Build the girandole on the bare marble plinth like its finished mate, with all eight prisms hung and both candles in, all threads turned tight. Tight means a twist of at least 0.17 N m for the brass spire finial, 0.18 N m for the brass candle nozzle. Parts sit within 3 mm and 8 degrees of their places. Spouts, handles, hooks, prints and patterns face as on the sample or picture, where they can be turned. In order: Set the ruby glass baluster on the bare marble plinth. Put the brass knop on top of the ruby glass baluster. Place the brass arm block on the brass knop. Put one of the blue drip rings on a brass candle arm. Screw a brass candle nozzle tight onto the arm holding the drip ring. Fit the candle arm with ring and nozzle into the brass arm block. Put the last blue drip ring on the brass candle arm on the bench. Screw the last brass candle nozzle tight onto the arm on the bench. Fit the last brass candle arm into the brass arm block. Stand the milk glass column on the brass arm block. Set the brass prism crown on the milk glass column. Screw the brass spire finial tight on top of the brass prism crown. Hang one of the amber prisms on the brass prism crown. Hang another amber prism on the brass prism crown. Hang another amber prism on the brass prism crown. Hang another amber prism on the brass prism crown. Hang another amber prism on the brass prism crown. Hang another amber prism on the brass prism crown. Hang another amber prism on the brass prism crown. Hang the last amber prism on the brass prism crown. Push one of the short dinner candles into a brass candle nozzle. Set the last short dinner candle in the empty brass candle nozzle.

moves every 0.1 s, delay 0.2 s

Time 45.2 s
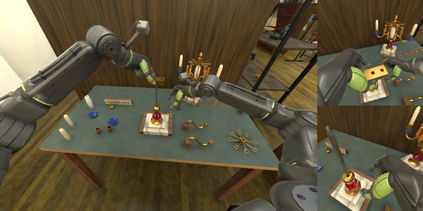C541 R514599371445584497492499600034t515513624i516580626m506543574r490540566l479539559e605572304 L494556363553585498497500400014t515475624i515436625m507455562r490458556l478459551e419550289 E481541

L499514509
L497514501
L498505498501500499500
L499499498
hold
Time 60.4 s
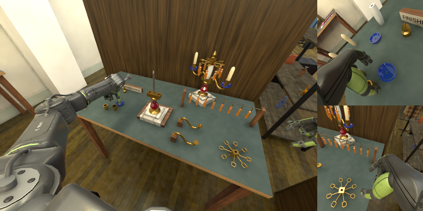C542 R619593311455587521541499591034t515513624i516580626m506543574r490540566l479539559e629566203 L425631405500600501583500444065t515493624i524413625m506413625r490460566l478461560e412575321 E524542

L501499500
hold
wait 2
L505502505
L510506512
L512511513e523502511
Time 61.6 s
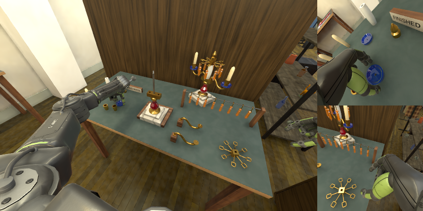C542 R619593311455587521541499591034t515513624i516580626m506543574r490540566l479539559e629566203 L430639411500600500583500444065t515493624i524413625m506413625r490460566l478461560e423578325 E524542

hold
hold
Lt500495500i500505500m500505500
hold
hold
Lt500496500i500505500m500505500
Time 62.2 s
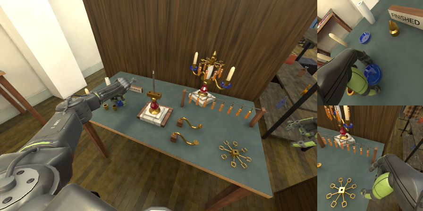C542 R619593311455587521541499591034t515513624i516580626m506543574r490540566l479539559e629566203 L430640411500600501583500444060t515491624i524417625m506416625r490460566l478461560e423578326 E524542

Lt500496500i500505500m500505500
Lt500496500i500505500m500505500
Lt500499500i500501500m501500500
Lt500494500i500502500m500502500r500500499l500500499
Lt501488499i500504499m500504499r500500497l501500497
Lt501484498i499506499m500506499
Li499507499r500500497
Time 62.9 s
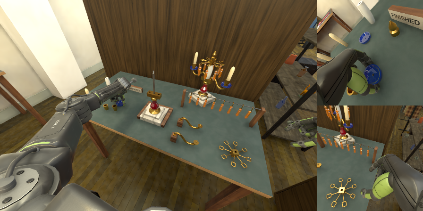C542 R619593311455587521541499591034t515513624i516580626m506543574r490540566l479539559e629566203 L430640411500600501583500444053t515488625i524421625m506421625r490460565l479461559e423578326 E524542

Lt501485498i499509499m500508498r500500497l501500498
Ll500500498
Lr500500497l500500498
Lm500508499r500500497l500500498
L500492499
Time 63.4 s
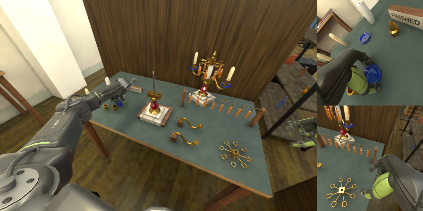C542 R619593311455587521541499591034t515513624i516580626m506543574r490540566l479539559e629566203 L430640411500600500583500444051t515487624i524422625m506421625r490460561l479460555e423578326 E524542

L501481498r500499497l500499498
L506473490500504500500
L516473477500510500500
L524477465500515500500i499508499r500499499l500499499
L530481458499518500500
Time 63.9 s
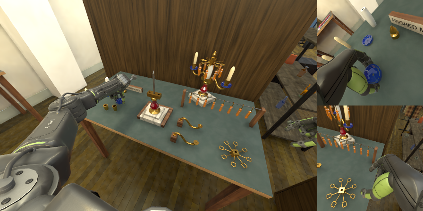C542 R619593311455587521541499591034t515513624i516580626m506543574r490540566l479539559e629566203 L433631407500600501579501438051t515488624i524422625m506421625r490459557l478460552e416575323 E524542

L533485455499519500500e475490487
L535488455499519500500r499499499l500499499e481492489
L538489457499518500500e489497493
L541490459499517500500e497499498
L543491462499515501500
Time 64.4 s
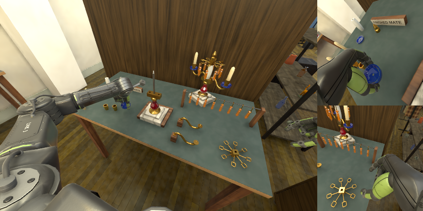C542 R619593311455587521541499591034t515513624i516580626m506543574r490540566l479539559e629566204 L452623384499600501554501416051t515488624i524422625m506421625r490458556l478458551e403571317 E524542

L546492464499514500500
L548493465499513500500
L549494467500511500500
L550494469500511500500e531506516
L550494470500510501500e535504517
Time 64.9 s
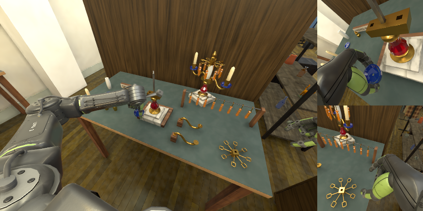C542 R619593312455587521541499591034t515513624i516580626m506543574r490540566l479539559e629566204 L477619365498600501531501405051t515488624i524422625m506421625r490458556l478458551e411574321 E524542

L550494471500509501500
L551495472499509500500
L551495473499509500500
L551495472500508500500e549497512
L551495472500508500500e550482512
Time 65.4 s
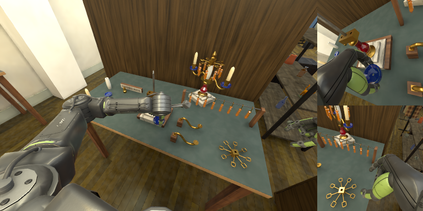C542 R619593311455587521541499591034t515513624i516580626m506543574r490540566l479539559e629566204 L504617350497600501513501401051t515488624i524422625m506421625r490458556l478458551e433578329 E524542

L550494472500509501500e550468511
L549493472500508501500e552460507
L549493472500507501500e553464501
L545497474500507500500e550482494
L538504477500505500500e541500491
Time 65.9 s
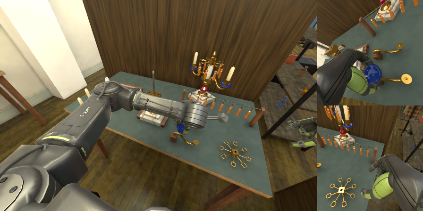C542 R618593311455587521541499591034t515513624i516580626m506543574r490540566l479539559e628566204 L532614335495600502498502400051t515488624i524422625m506421625r490458556l478458551e461562333 E524542

L524513484500503500500e528507492
L509520493e513512495
L500518498
L498508500
hold
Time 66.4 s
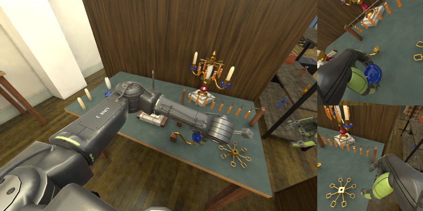C542 R618593312455587521541499591034t515513624i516580626m506543574r490540566l479539559e628566204 L544621328494600502493502400051t515488624i524422625m506421625r490458556l478458551e473565330 E524542

hold
L499499499
hold
hold
L497499499
hold
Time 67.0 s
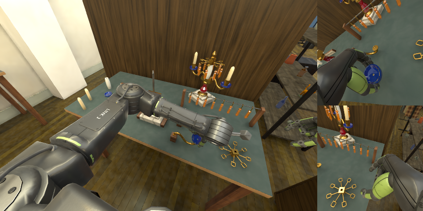C542 R618593312455587521541499591034t515513624i516580626m506543574r490540566l479539559e628566204 L544622328495600502493502400051t515488624i524422625m506421625r490458556l478458551e473565330 E524542

L498499500t500484498r500499500
hold
hold
hold
L499500500501500501500
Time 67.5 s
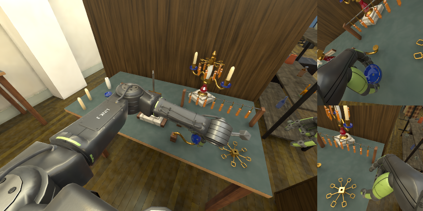C542 R618593312455587521541499591034t515513624i516580626m506543574r490540566l479539559e628566204 L544622328495600502493502400051t515488624i524422625m506421625r490457556l478458551e473566330 E524542

L500502500501500502500
L500503500
L499503500501500501500
L499504500
L499504500
L498504500
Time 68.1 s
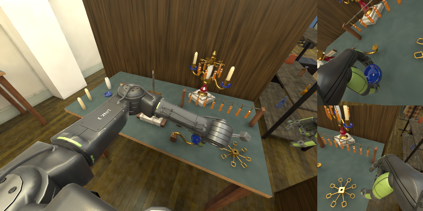C542 R618593312455587521541499591034t515513624i516580626m506543574r490540566l479539559e628566204 L544623328492600504493503400051t515488624i524422625m506421625r490457556l478458551e475566329 E524542

L498504500
L499505499
L499505499
L499503499
hold
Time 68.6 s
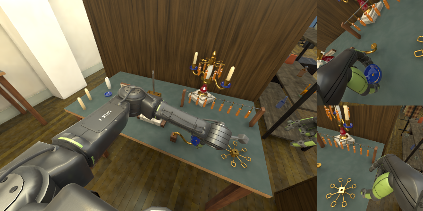C542 R618593312455587521541499591034t515513624i516580626m506543574r490540566l479539559e628566204 L544627328492600504493503400051t515488624i524422625m506421625r490457556l478458551e475568329 E524542

hold
Lt501485499i500507500
Lt500493500i500503500m500504499
Lt500501500i500499500m500499500
Lt500502500i499497500m500497500
Lt500504500i500496500m500496500
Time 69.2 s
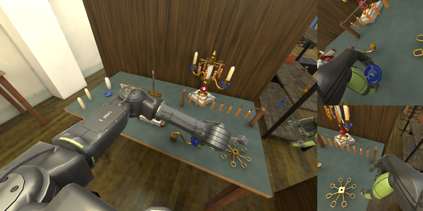C542 R618593312455587521541499591034t515513624i516580626m506543574r490540566l479539559e628566204 L544627328492600504493503400053t515489625i524421626m506421625r490457556l478458551e475568329 E524542

Lt500505500i500493500m500494500r500501502l500501502
Lt500503500i500495500r500503504
Lt500501500r501503505l501502505
Lt500499500r500501506l501503504
L498491500l501501505
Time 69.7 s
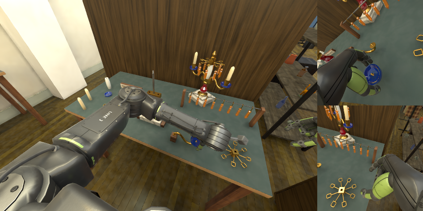C542 R618593312455587521541499591034t515513624i516580626m506543574r490540566l479539559e628566204 L544627328492600504493503400064t515493624i524414626m506414625r490460560l478459553e475568329 E524542

L498479500r500499503l501501504
L490472504500502500500r500500502l500500502e491482505
L477472511500504500500r500500502l500500502
L462480518499507499500l500500501
L451492523499509499500r500500501
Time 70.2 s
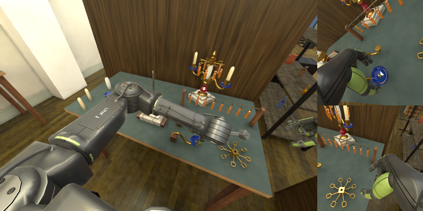C542 R618593312455587521541499591034t515513624i516580626m506543574r490540566l479539559e628566204 L539617331492600504490504401063t515492624i524414626m506414625r490460565l478461559e468562332 E524542

L446499525500510499500e431494504
L446503525500510500500e432494497
L447505525499510500500e431497490
L447506525499510499500e430498483
L446507525499509499500e435498477
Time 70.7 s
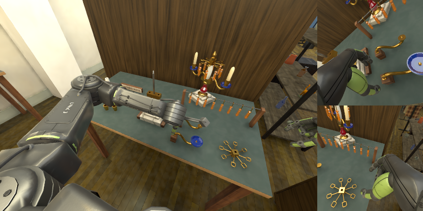C542 R618594311455587521541499591034t515513624i516580626m506543574r490540566l479539559e629566203 L512617344494600504472503404063t515492624i524414626m506414625r490460566l479461560e432560332 E524542

L446505526500507499500e439498472
L446504527500505499500e448498470
L447504527499502499500e456498470
L448503527499498499500e464498472
L448500528499495499500
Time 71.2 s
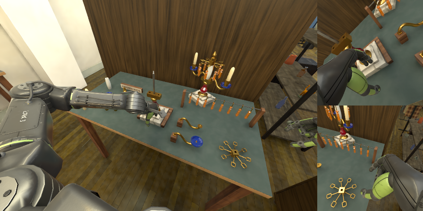C542 R619593311455587521541499591034t515513624i516580626m506543574r490540566l479539559e629566204 L483620358496600504461502408063t515492624i524414626m506414625r490460566l479461560e401558317 E524542

L448499528499495499500
L447499528499497499500
L447500527
L448499527500500499500
L448499527500501499500
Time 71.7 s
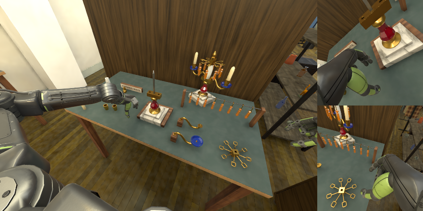C542 R619593312455587521541499591034t515513624i516580626m506543574r490540566l479539559e629566204 L455621374498600501466501406063t515492624i524414626m506414625r490460566l479461560e388557304 E524542

L448499527500502500500
L448500526500503500500
L448500526
L448500527500502500500
L448501527500503500500e506499510
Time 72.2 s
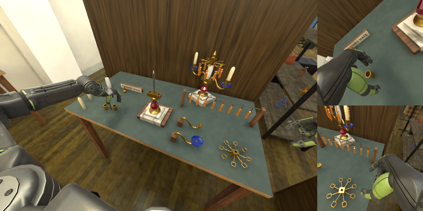C542 R619593312455587521541499591034t515513624i516580626m506543574r490540566l479539559e629566204 L426621389500600501464500407063t515492624i524414626m506414625r490460566l479461560e385557299 E524542

L451502525500503500500
L455502523501502500500
L470508514500502500500
L489512505
L500511500
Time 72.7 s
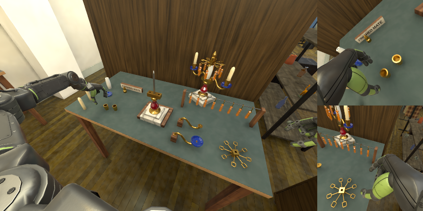C542 R619593312455587521541499591034t515513624i516580626m506543574r490540566l479539559e629566204 L403624401501600500460500409063t515492624i524414626m506414625r490460566l479461560e391559307 E524542

hold
hold
hold
hold
hold
L502498499
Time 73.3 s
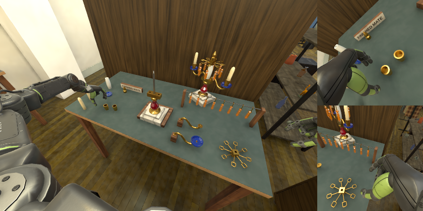C542 R619593312455587521541499591034t515513624i516580626m506543574r490540566l479539559e629566204 L402627401500600500459500409063t515492624i524414626m506414625r490460566l479461560e392560308 E524542

hold
hold
L501499498t500499500m500501500
L508501495t500488500i500511500m500512500
L514505492
L515510492501500500500t500489500i500511500m500511500
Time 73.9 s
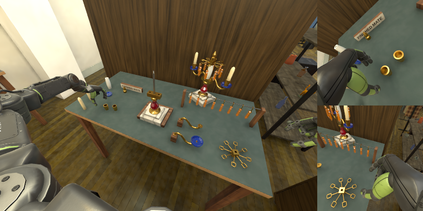C542 R619593312455587521541499591034t515513624i516580626m506543574r490540566l479539559e629566204 L403627401500600500459500409062t515492624i524414626m506415625r490460566l479461560e391560307 E524542

L513514494t500497500
L508515496t500497500i500503500
L504514497t500497499i500503499m500503499r500500499l500500499
L501508498t500501500i500501500m500501500r500501500l501500500
L501501499t501500500m500499500r500501500
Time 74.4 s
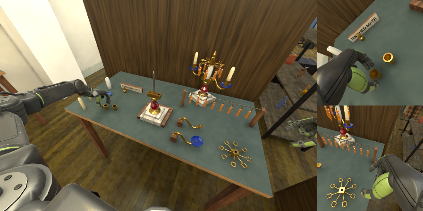C542 R619593312455587521541499591034t515513624i516580626m506543574r490540566l479539559e629566204 L410634398500600501459501409037t515480625i524427626m506428625r490460566l479461560e391562306 E524542

Lt500501500m500499500r500500501
Lt500499500
Lt500495500i500506500m500505500
hold
Lt500495500i500506500m500505500
Lt500496500i500506500m500505500
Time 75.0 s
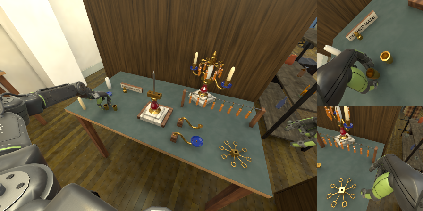C542 R619593312455587521541499591034t515513624i516580626m506543574r490540566l479539559e629566204 L410635398500600501459501409031t515477624i524431626m506430625r490460567l479461560e391562306 E524542

Lt500496500i500506500m500505500
Lt500501500i500501499m500505500
Lt500497499i499503499m500501499r500500499
Lt501490498i499505499m500502499r500500498l500500498
Lt501484496i499508498m500504498r500500497l500500497
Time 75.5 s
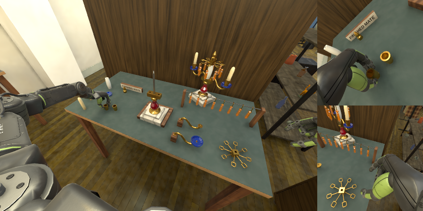C542 R619593312455587521541499591034t515513624i516580626m506543574r490540566l479539559e629566204 L410635398500600501459501409024t515475625i524436626m506436626r490460567l479461560e391562306 E524542

Lt501484496m500506498r500500497
Lt502484496i499509497m499507497r500500497l501500497
Lr500500497
Lr500500497l501499498
Lm500506498r500500497l500500498
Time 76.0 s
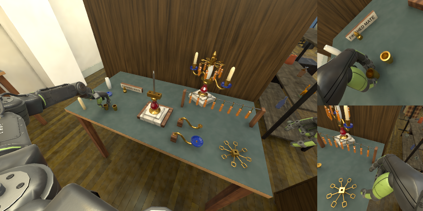C542 R619593312455587521541499591034t515513624i516580626m506543574r490540566l479539559e629566204 L410635398500600501459501409021t515473624i524437626m506436625r490460562l479461556e391562306 E524542

hold
L500496499r500499497l500500498
L500485498
L503474495
L512473481500501500500r499499499l500499499
